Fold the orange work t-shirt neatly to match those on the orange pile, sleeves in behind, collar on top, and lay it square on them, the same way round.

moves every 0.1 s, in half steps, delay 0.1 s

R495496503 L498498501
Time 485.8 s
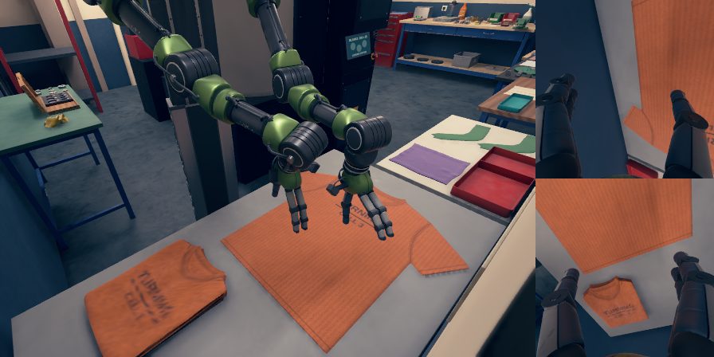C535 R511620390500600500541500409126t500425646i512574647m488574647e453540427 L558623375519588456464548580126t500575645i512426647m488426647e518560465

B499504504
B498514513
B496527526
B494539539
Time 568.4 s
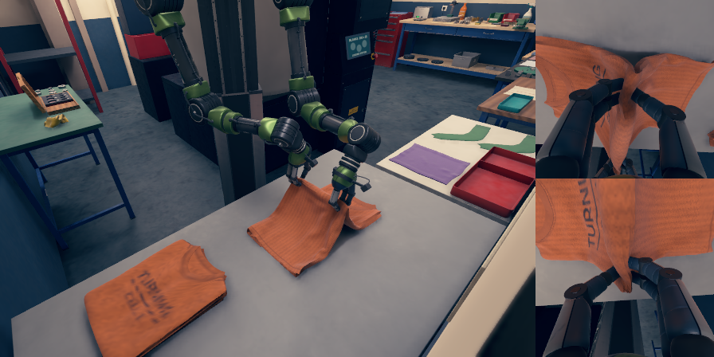C535 R526649461500600500423500436003t500489645i512508646m488509646e440590498 L557649424500600500423500436002t500512645i512493646m488493646e533592514

R500436502 L497436503500500500500
R499428504 L498428501
R499424504498500500500 L498426501
R497424503 L498424501499500498500
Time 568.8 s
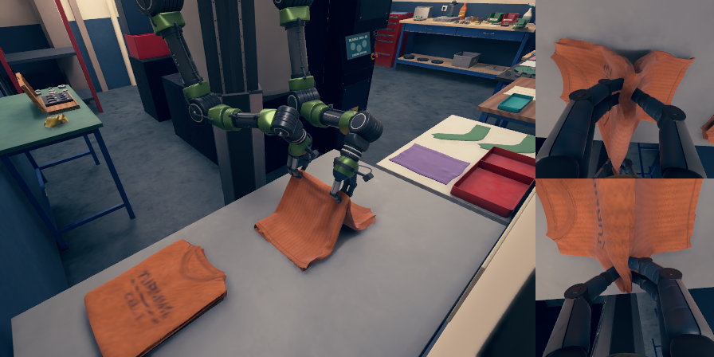C535 R526639461500600500423500436003t500489645i512508646m488509646e440590498 L557639424500600499423500436002t500512645i512493646m488493646e533592514

R495424503497500497500 L495424505495500497500
R495424505 L494422507493500494500
R492424508497500497500 L492422508493500494500
R491424510497500497500 L489422510495500495500
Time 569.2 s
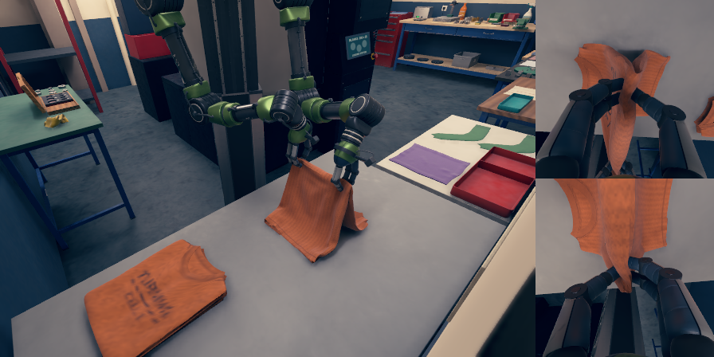C535 R526627461502600498423500436003t500489645i512508646m488509646e441590498 L557627425502600497423500436002t500512645i512493646m488493646e533592514

R488424514497500497500 L488424514495500495500
R486424515497500497500 L486424515495500495500
R485426519497500497500 L485426519495500497500
R482428522497500497500 L480428522495500497500
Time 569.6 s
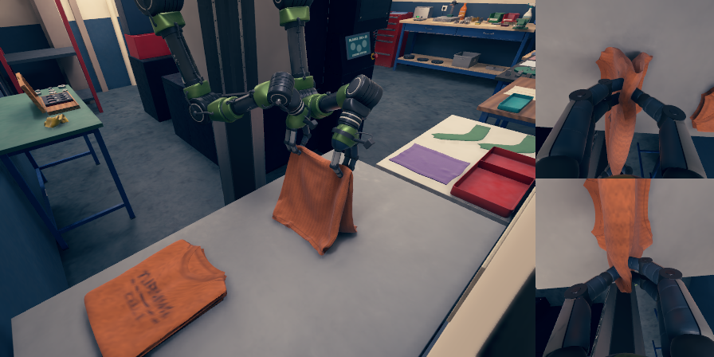C535 R525615463503600496423500436003t500489645i512508646m488509646e441590498 L555615426505600494423500436002t500512645i512493646m488493646e533592514

R479430526 L477430525495500497500
R474432529497500497500 L474432529495500495500
R472436530 L473434532495500495500
R471440534497500497500 L471438534495500495500
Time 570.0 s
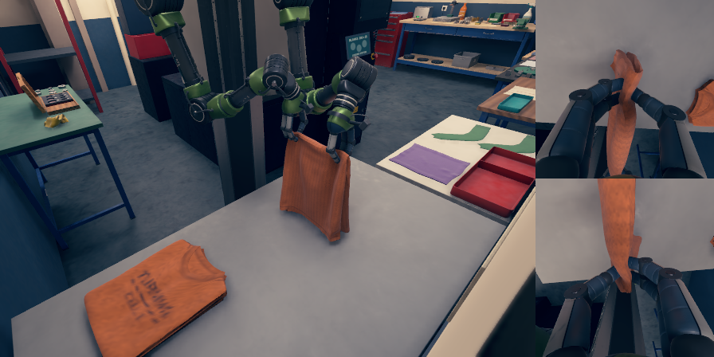C535 R522604467505600494423500436003t500489645i512508646m488509646e441590498 L552604430508599491424500436002t500512645i512493646m488493646e532593515

R470444536 L470444536495500497500
R470448538 L468450537497500497500
R468454537498498500500 L468454537497500497500
R468460537 L468460537
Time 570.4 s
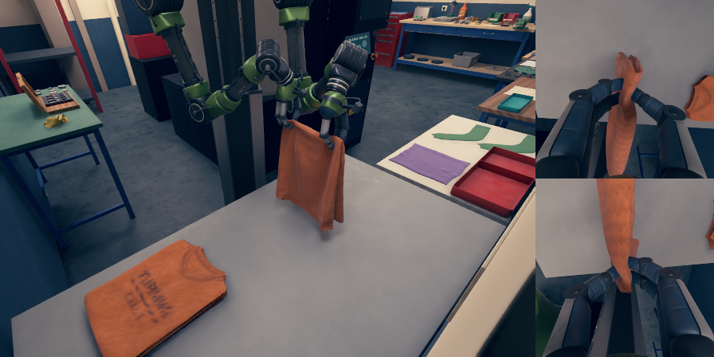C535 R517595472506600493423500436003t500489645i512508646m488509646e440591500 L548595435510599488424500436002t500512645i512493646m488493646e531593517

R470466536498500500500 L471466534497500497500
R471472532 L473472532
R476478529 L474478529
R480486524 L478484523
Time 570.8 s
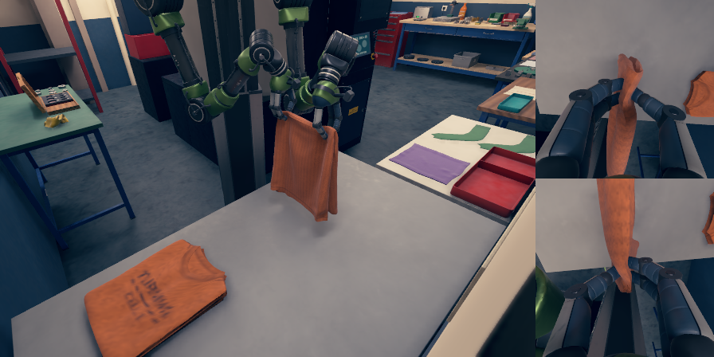C535 R513590478506599492423500436003t500489645i512508646m488509646e439591502 L544590441511598486424500435002t500512645i512493646m488493646e529594519

R483490518 L483490518
R486494515 L488492516
L491496510
hold
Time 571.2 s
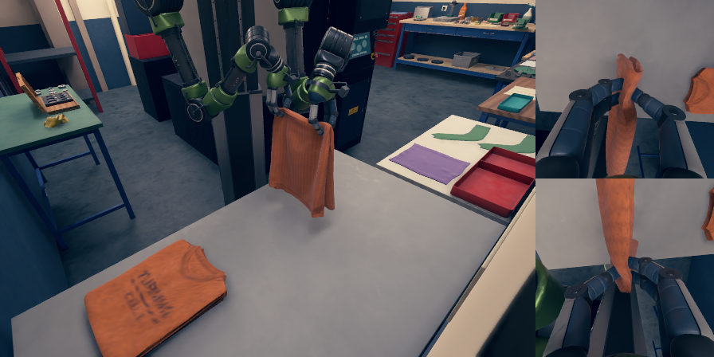C535 R510589480506599492423500436003t500489645i512508646m488509646e438592503 L541588443511598486424500436002t500512645i512493646m488493646e528594520

hold
hold
hold
hold
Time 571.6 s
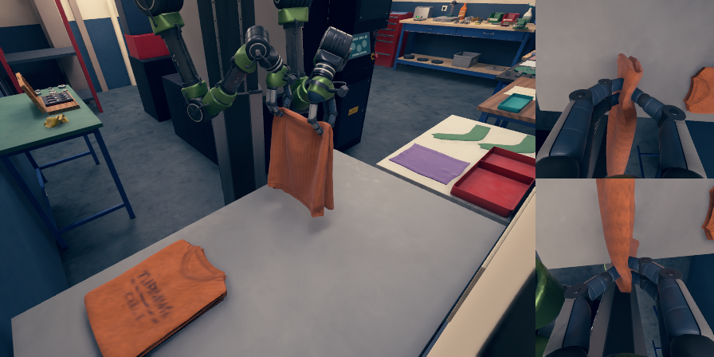C535 R510589481506599492423500436003t500489645i512508646m488509646e437592503 L541588444511598486424500436002t500512645i512493646m488493646e528594521

hold
hold
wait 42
B502497500
B506489500
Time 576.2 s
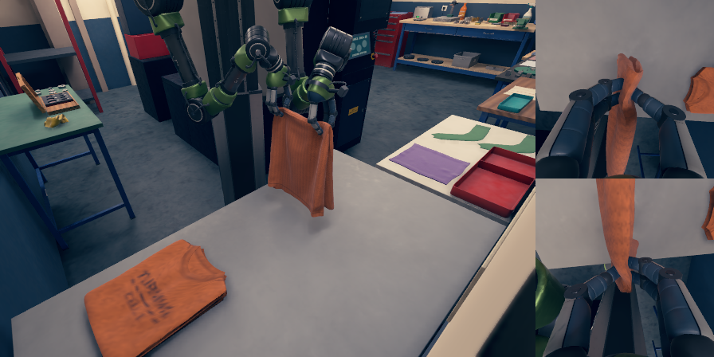C535 R510589481506599492423500436003t500489645i512508646m488509646e437592503 L541588444511598486424500436002t500512645i512493646m488493646e528594521

B511479500
R490498498500500498500 B516470500
R487498495 B521462500
B526454500
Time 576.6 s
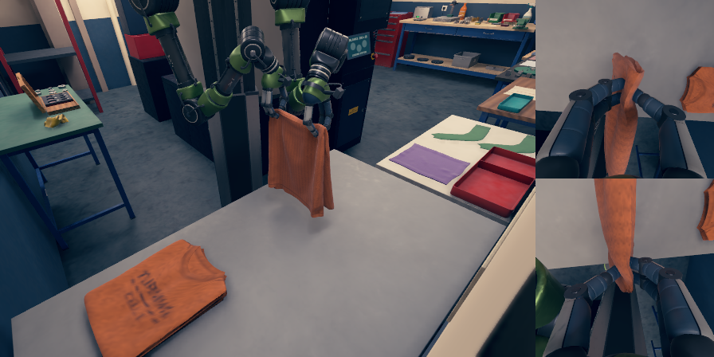C535 R505588476506599492423499436003t500489645i512508646m488509646e430592498 L535588439511598486424499436002t500512645i512493646m488493646e521594515

B529448500
B532443500
B533440500
B534438501
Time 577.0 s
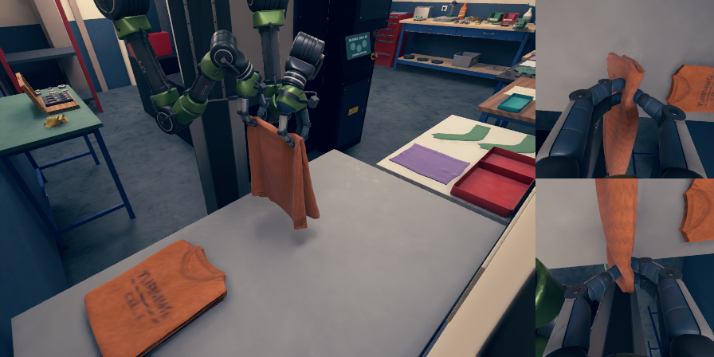C535 R485588460506599492423500436003t500489645i512508646m488509646e412592482 L516588423511598486424500436002t500512645i512493646m488493646e503594500

B534438501
B534439500
B532442500
B530446500
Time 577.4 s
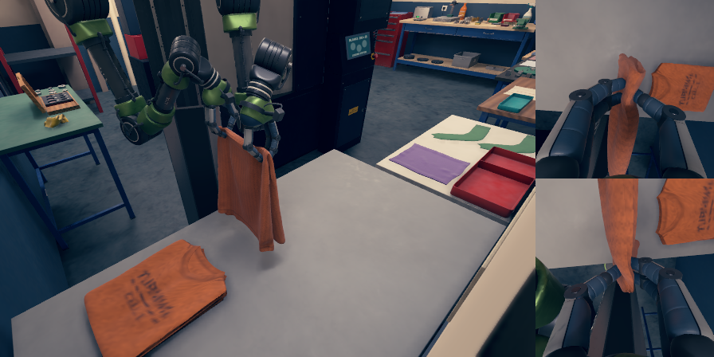C535 R463588441507599492423500436003t500489645i512508646m488509646e390592464 L494588404511598487424500435002t500512645i512493646m488493646e481594482

B527452500
B523459500
B519467500
B514475500
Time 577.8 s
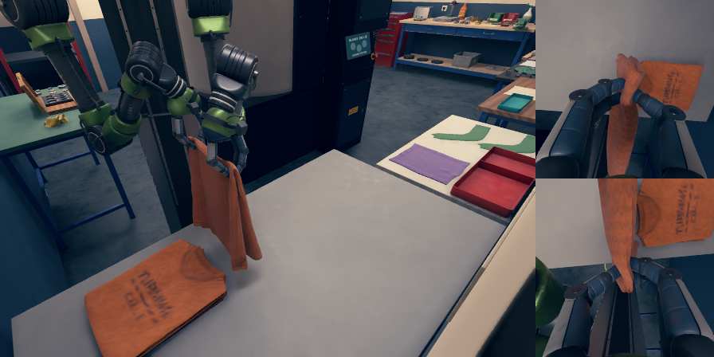C535 R445588426507599492423500436003t500489645i512508646m488509646e372592449 L475588389512598487424500435002t500512645i512493646m488493646e463594467

B508484500
hold
hold
hold
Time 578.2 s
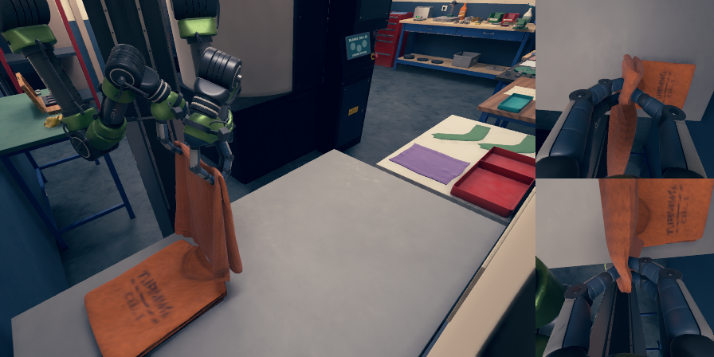C535 R438588421507599492423500436003t500489645i512508646m488509646e366592444 L469588384512598487424500435002t500512645i512493646m488493646e456594461

hold
hold
hold
hold
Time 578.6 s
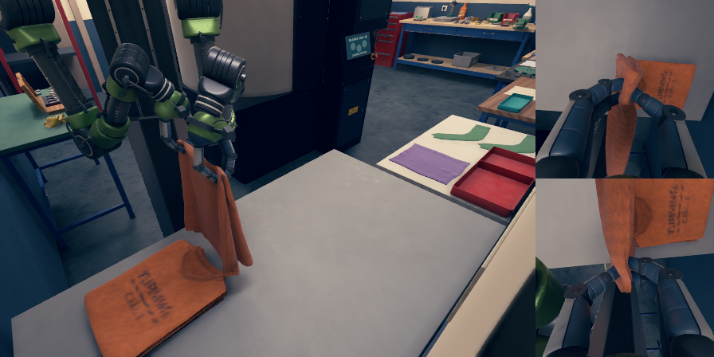C535 R440588422506599492423500436003t500489645i512508646m488509646e366592444 L470589385511598486424500435002t500512645i512493646m488493646e457594461

hold
hold
hold
hold
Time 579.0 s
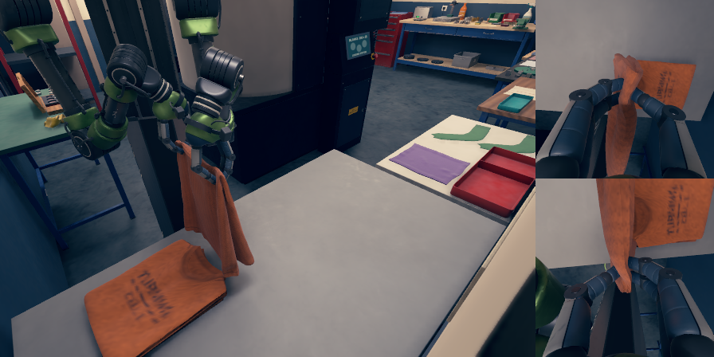C535 R439588421507599492423500436003t500489645i512508646m488509646e366592444 L470588384511598487424500435002t500512645i512493646m488493646e457594461

hold
hold
hold
hold
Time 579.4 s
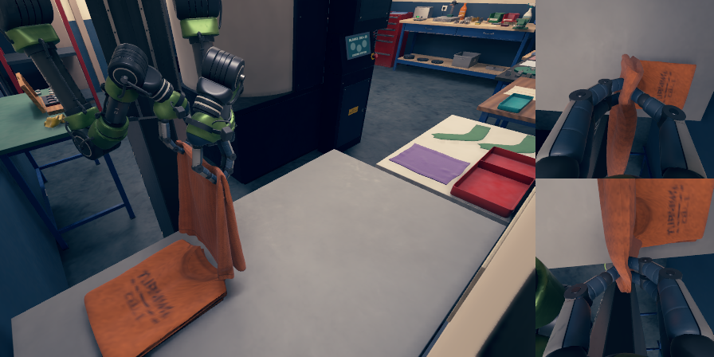C535 R439588421506599492423500436003t500489645i512508646m488509646e366592444 L470589384511598486424500435002t500512645i512493646m488493646e457594461

hold
hold
hold
hold
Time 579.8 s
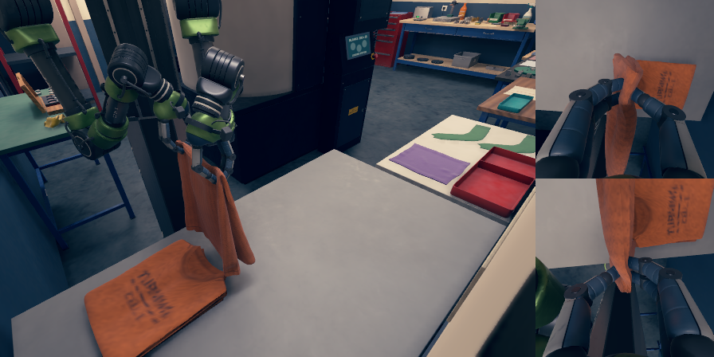C535 R439588421506599492423500436003t500489645i512508646m488509646e366592444 L470588384511598486424500435002t500512645i512493646m488493646e457594461

hold
hold
hold
hold
